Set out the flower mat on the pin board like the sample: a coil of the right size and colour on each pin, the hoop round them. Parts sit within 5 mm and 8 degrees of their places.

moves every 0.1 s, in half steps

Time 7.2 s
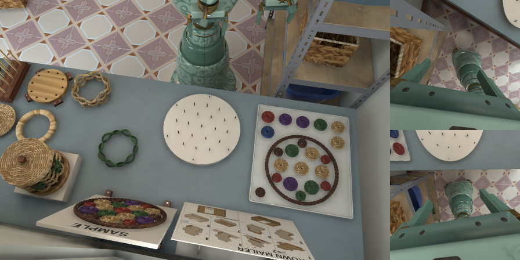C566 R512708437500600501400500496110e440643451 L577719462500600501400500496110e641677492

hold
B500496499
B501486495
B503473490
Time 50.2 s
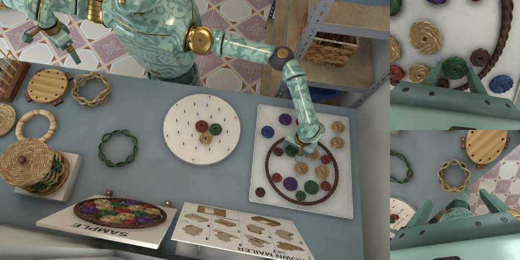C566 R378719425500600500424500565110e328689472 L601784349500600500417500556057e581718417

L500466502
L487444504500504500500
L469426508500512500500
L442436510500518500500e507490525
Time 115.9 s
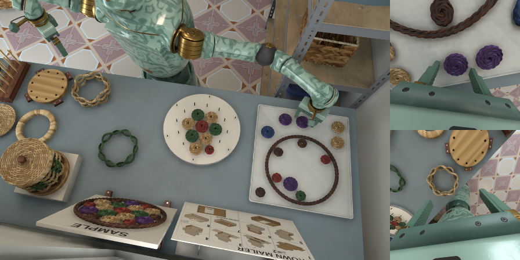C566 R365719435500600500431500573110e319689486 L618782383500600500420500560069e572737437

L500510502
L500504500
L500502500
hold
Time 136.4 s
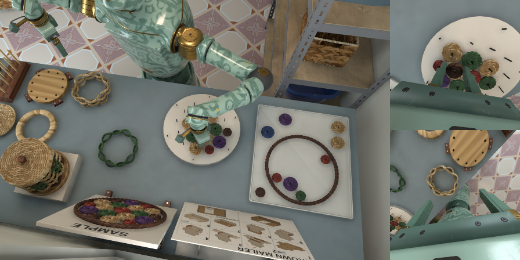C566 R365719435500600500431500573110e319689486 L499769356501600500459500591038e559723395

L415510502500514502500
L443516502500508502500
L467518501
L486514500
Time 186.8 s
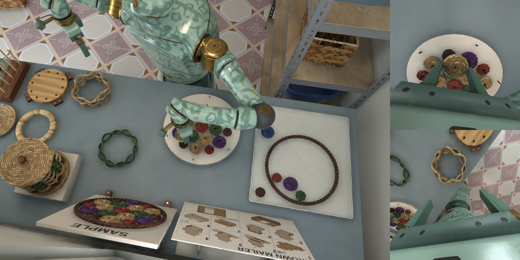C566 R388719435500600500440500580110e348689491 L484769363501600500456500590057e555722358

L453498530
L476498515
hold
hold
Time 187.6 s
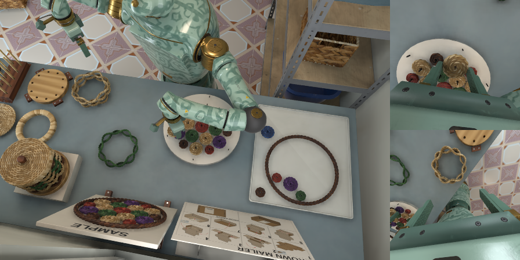C566 R389719435501600500439500579110e349689491 L480769367500600500455500590057e551722356

B471518532
B461523542
B457525546
B457525545
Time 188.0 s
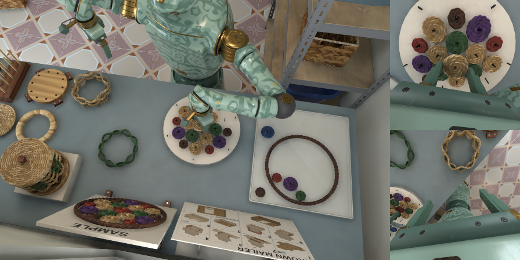C566 R412719432501600500431500572110e365689483 L510769375500600500446500584057e581722372

B463521539
B472516530
B484510518
hold
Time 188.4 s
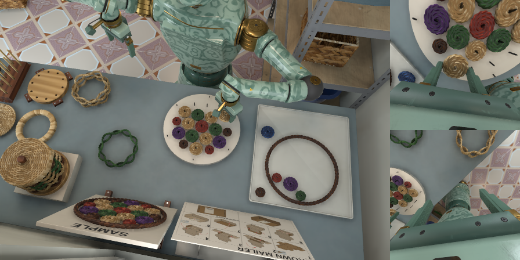C566 R431718432500600500424500565110e379689478 L533769384499600500438500579057e604722387

hold
L498498500
hold
hold
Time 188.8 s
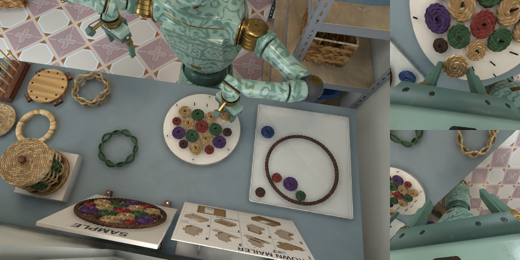C566 R430719432500600500424500565110e379689478 L532769384500600500438500579057e604722387

hold
hold
L500502502
L500506502
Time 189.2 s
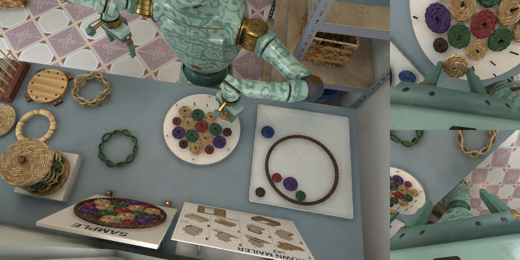C566 R430719432500600500424500565110e379689478 L533769384500600500438500579057e604722387

L500510502
L500510502
L499510504
L499510504
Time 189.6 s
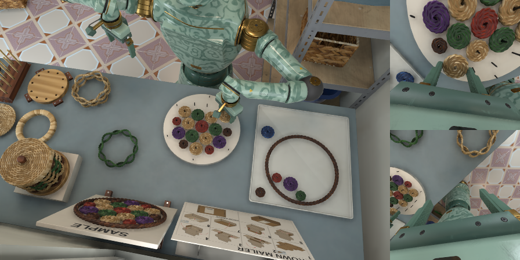C566 R430719432500600500424500565110e379689478 L532771384500600500438500579057e604723387

L498510502
L498510502
L500510502
L502512502
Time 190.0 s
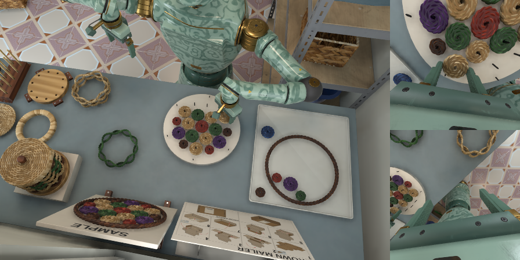C566 R430719432500600500424500565110e379689478 L532774384500600500438500579057e604724387

L502512500
L500510500
L500510500
L500512502
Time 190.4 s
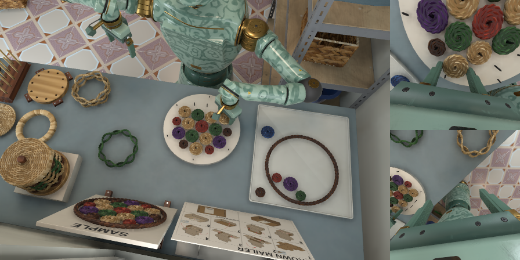C566 R430719432500600500424500565110e379689478 L532776384500600500438500579057e604726387

L500510502
L500510500
L502510500
L502510500
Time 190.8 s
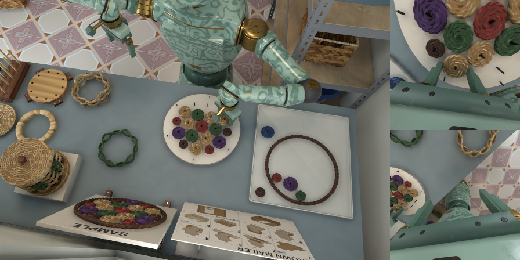C566 R430719432500600500424500565110e379689478 L532779384500600500438500579057e604727387

L500510502
L500512502
L500508500
hold
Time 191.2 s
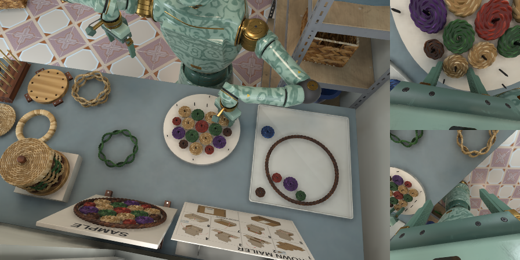C566 R430719432500600500424500565110e379689478 L532781384500600500438500579057e604728387

hold
hold
L500500502500500500510
L500500502500500500505
hold
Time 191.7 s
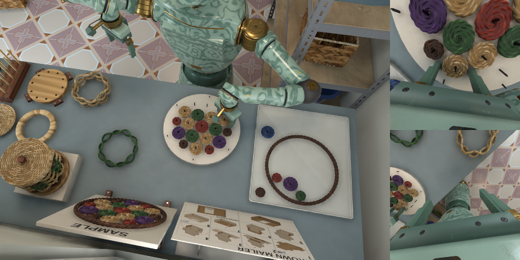C566 R430719432500600500424500565110e379689478 L532781384500600500438500579063e604728387

hold
L502488500
L502468500
L506452487500504500500
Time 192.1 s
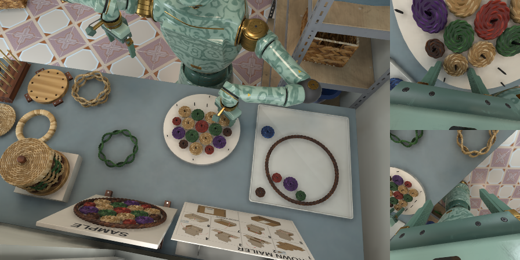C566 R430719432500600500424500565110e379689478 L532778384500600500438500579062e604727387

L516442462500512500500
L525450435500520500500
L535470412500524500500
L541488399500528498500
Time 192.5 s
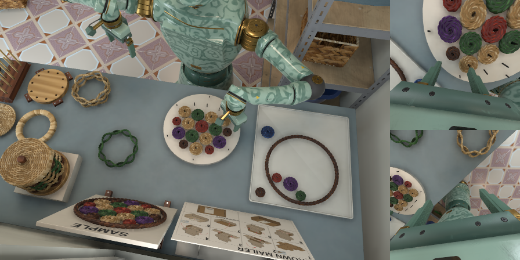C566 R430719432500600500424500565110e379689478 L537769371500600500449499586062e606723389

L541498399500530498500
L541500399498532500500
L541500397498532500500
L541500397498534500489
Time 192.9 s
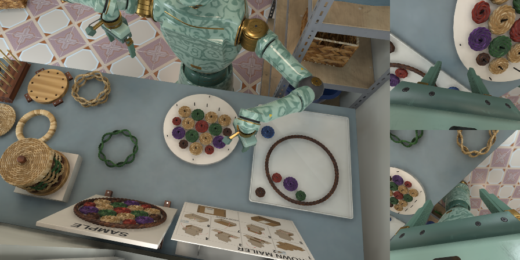C566 R430719432500600500424500565110e379689478 L546768349499600501470499595062e605726388

L541500397498534500500
L541500397498532500500
L541500397496532497500
L539504396496532497500
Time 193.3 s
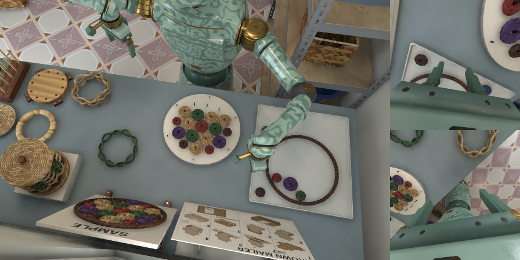C566 R430719432500600500424500565110e379689478 L554768327499600501494499600051e597728383

L539510396498530500500
L533524412498526500500
L525540435496522497500
L516546458496516497500
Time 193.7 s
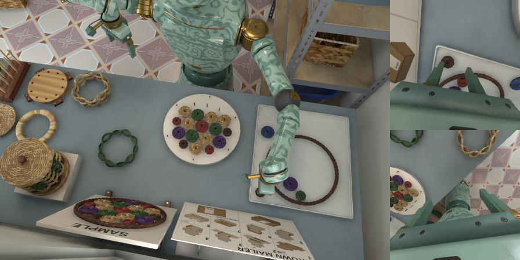C566 R430719432500600500424500565110e379689478 L562773309499600501513499599051e582730376

L509540477
L503528490498502498500
L500512498498502500500
hold
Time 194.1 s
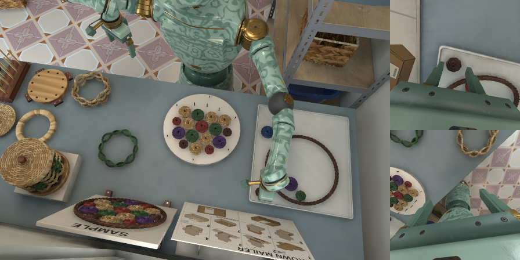C566 R430719432500600500424500565110e379689478 L563779306500600500517500598051e579732376

hold
hold
L498508500
L496516497
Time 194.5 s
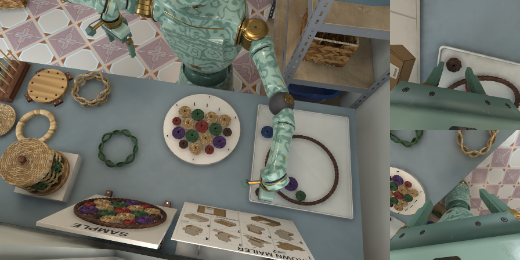C566 R430719432500600500424500565110e379689478 L563780306500600500517500598051e579732376

L498522500
L500522500
L502516500
L500508502
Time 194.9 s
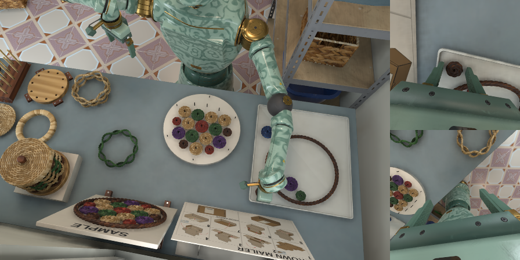C566 R430719432500600500424500565110e379689478 L562785305500600500517500598051e578734376

L500502502
hold
L500498500500500500480
L500498500
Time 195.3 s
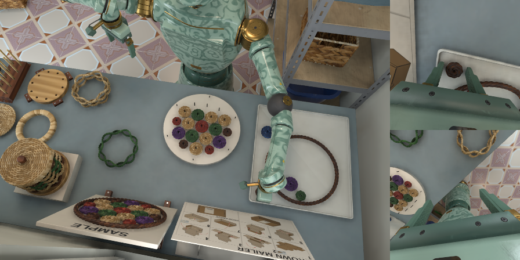C566 R430719432500600500424500565110e379689478 L562785305500600500517500598043e578734376

hold
hold
L502496502
L500480502
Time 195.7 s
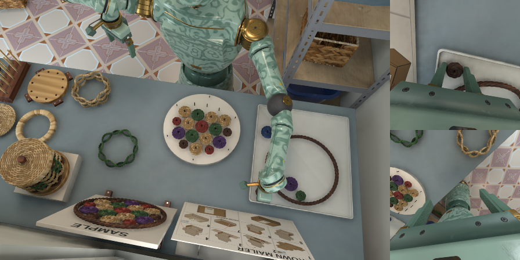C566 R430719432500600500424500565110e379689478 L563785305500600500517500598039e578734376

L499458504500502500500
L492434515500512500500
L481424532500524500500
L464440557500532500500
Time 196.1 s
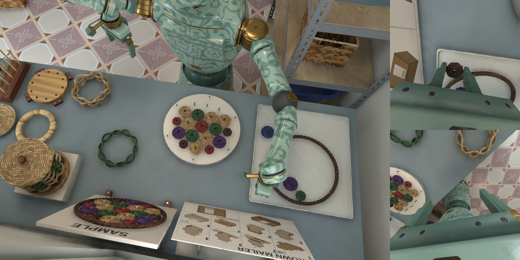C566 R430719432500600500424500565110e379689478 L559771310500600499529501596039e582730376

L451466578500536500500
L447488587502538500500
L447498587502538500500
L447500585502538500500
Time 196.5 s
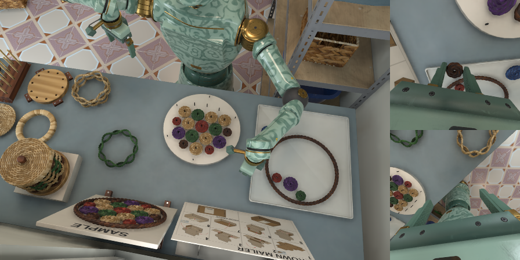C566 R430719432501600500424500565110e379689478 L548769327500600498553501585039e592732381

L448500583502538500500
L450500582504536501500
L448500581502538500500
L450500580502538500500
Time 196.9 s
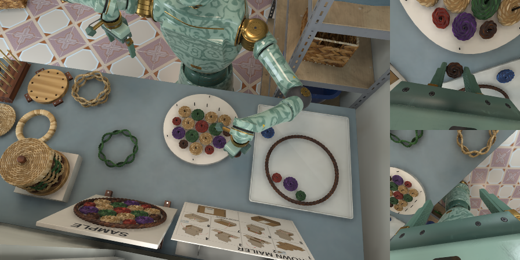C566 R430719432500600500424500565110e379689478 L538768344500600499574501567039e596732382

L451500578502538500500
L451500578502538500500
L450500580502538500500
L448500580502538500500
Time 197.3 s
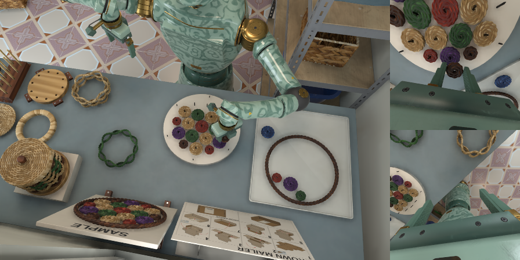C566 R430719432500600500424500565110e379689478 L527769361500600499590500545039e594732382

L448500580502538500500
L448500581500538500500
L450500582500538500500
L448500583502538500500
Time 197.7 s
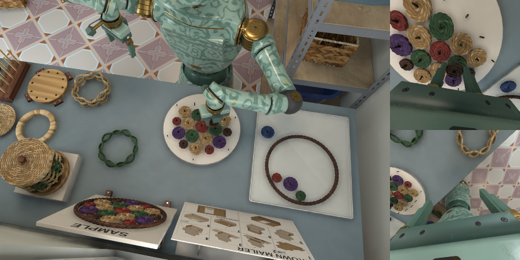C566 R430719432500600500424500565110e379689478 L517769377500600499598500518039e587732378

L445500585502536500500
L443500591500536500500
L445502591500536500500e422504483
L450506580502530500500e423510489
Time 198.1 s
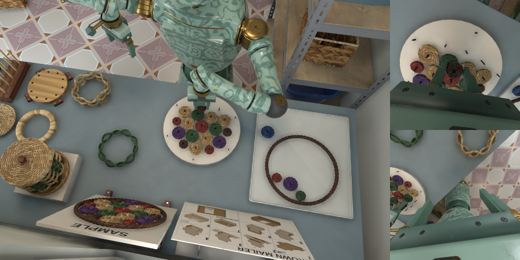C566 R430719432500600500424500565110e379689478 L505769396500600499600500492039e573732374

L458512567502524500500e432512492
L471516544502514500500e454514497
L484518528500506500500e474518500
L494510511500502502500e490512503
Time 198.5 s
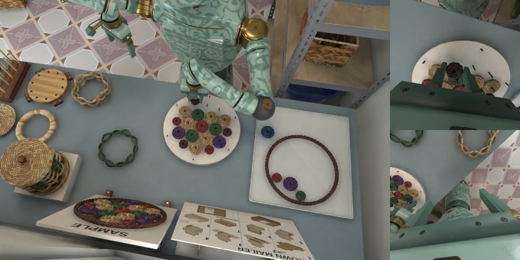C566 R430719432500600500424500565110e379689478 L500773404500600500599500483039e562735373

L499504504
hold
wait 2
L498500500
L496502499
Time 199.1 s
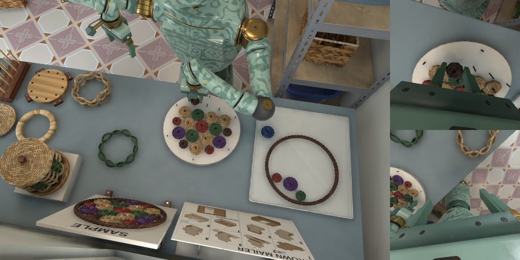C566 R430719432500600500424500565110e379689478 L499773404500600500598500483039e562736374

L496506499
L498508500
L500510500
L502510502
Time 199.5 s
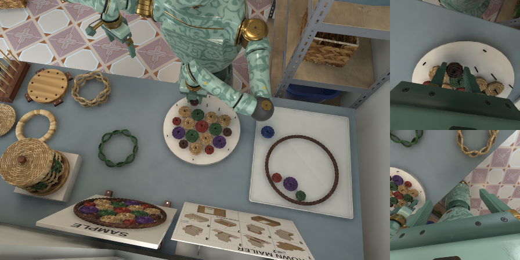C566 R430719432500600500424500565110e379689478 L499775404500600500598500483039e561737374

L502512502
L500512502
L500510500
L500510500
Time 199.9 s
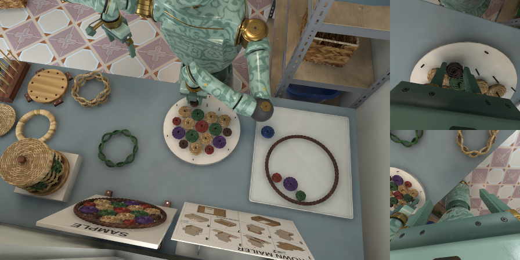C566 R430719432500600500424500565110e379689478 L499777404500600500598500483039e562739374

L502512500
L502512502
L500510502
L500510500
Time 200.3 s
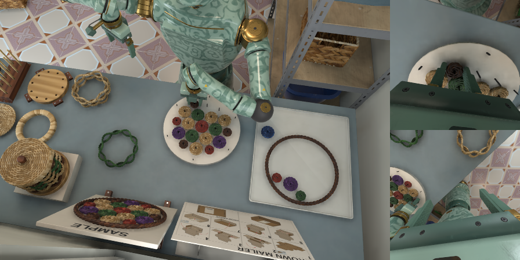C566 R430719432500600500424500565110e379689478 L499780404500600500598500483039e562742375

L500510500
hold
hold
hold
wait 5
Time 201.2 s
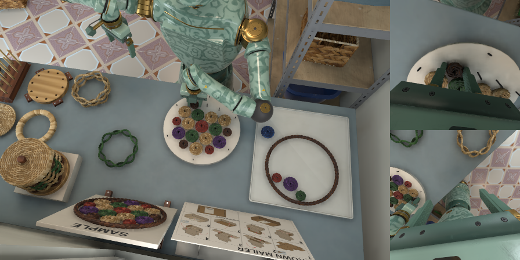C566 R430719432500600500424500565110e379689478 L499781404500600500598500483039e562743375

L500498500500500500510
L500498500500500500505
hold
hold
L502490502
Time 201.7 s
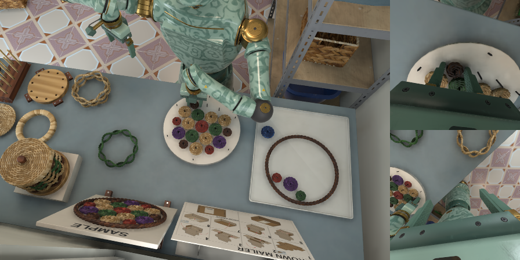C566 R430719432500600500424500565110e379689478 L499781404500600500598500483044e562743375

L502470502
L511452492500494500500
L526442473500484500500
L547450456500474500500
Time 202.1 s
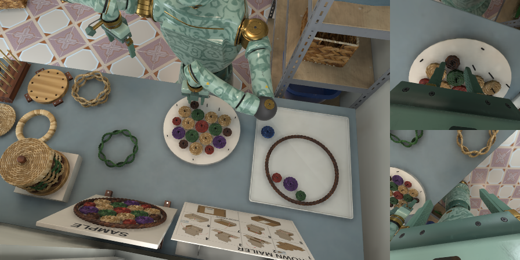C566 R430719432501600500424500565110e379689478 L501772401500600500599500488044e565734374

L561470442500466500500
L566488437500464500500e587494516
L566496435500464500500e579502523
L563500438500464500500
